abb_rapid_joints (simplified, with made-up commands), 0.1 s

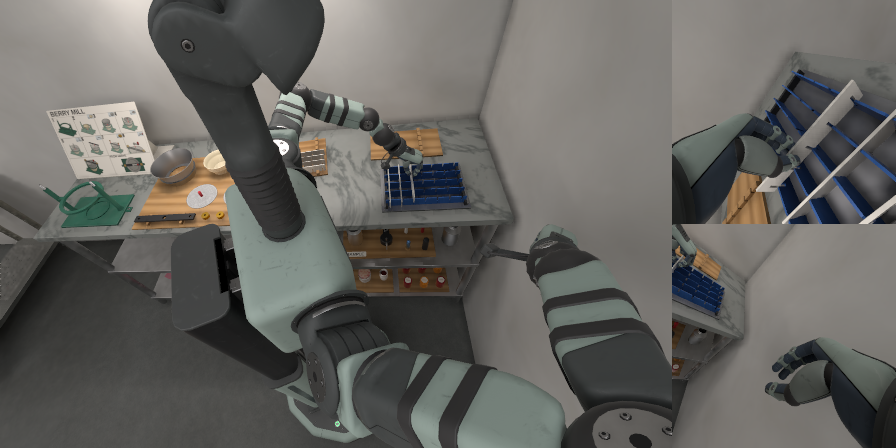R joints 152 36 28 128 18 8 -40, 482 -133 302, 14 9 -99, 85 49 17, 14, tips 13 26 105, 20 53 106, 5 52 106, -9 34 55. L joints 83 74 70 97 25 6 -96, 502 371 63, 4 5 -100, -92 39 -1, 0, tips 12 -32 105, 20 -44 105, 6 -44 106, -8 -35 53. Torso joints 830. Base. Camera 85 -301 862, 9 58 -81, 93 -34 -13
T_ROB_R: MoveAbsJ [152.4,36.2,27.8,128.0,18.3,8.0,-39.7], v10, fine, tool0;
T_ROB_R: g_MoveTo 13.9;
T_ROB_R: Set_thumb [12.6,26.0,104.9];
T_ROB_R: Set_index [20.0,52.6,105.6];
T_ROB_R: Set_middle [5.0,52.3,105.5];
T_ROB_R: Set_ring [-8.6,34.0,55.4];
T_ROB_L: MoveAbsJ [82.7,73.5,70.0,96.6,25.1,6.4,-96.1], v10, fine, tool0;
T_ROB_L: g_MoveTo 0.1;
T_ROB_L: Set_thumb [12.4,-31.5,104.8];
T_ROB_L: Set_index [20.4,-44.3,105.3];
T_ROB_L: Set_middle [5.6,-44.2,105.9];
T_ROB_L: Set_ring [-8.4,-34.7,52.6];
Set_torso [829.6];
Set_base [0.0,0.0,0.0];

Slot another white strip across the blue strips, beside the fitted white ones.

T_ROB_R: g_MoveTo 14.1;
T_ROB_R: Set_thumb [11.9,26.1,105.0];
T_ROB_R: Set_index [20.0,52.7,105.6];
T_ROB_R: Set_middle [4.9,51.8,105.5];
T_ROB_R: Set_ring [-8.7,33.9,54.7];
T_ROB_L: MoveAbsJ [82.0,73.0,69.6,95.8,24.0,6.3,-96.3], v40, fine, tool0;
T_ROB_L: g_MoveTo 0.0;
T_ROB_L: Set_thumb [12.5,-35.1,103.7];
T_ROB_L: Set_index [19.9,-42.5,104.7];
T_ROB_L: Set_middle [5.3,-42.3,105.3];
Set_base [-0.1,0.0,0.0];
